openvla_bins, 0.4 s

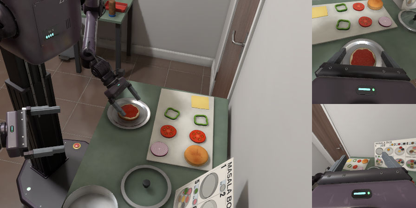R -258 65 821, 94 -10 32, 26 81 -52, 110. L -114 6 1402, 61 76 22, -49 58 -65, 110. Base. Camera 1053, 9 -71 -70

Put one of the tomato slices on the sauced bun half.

128 128 128 128 128 128 255 184 146 105 123 141 134 199 128 128 128
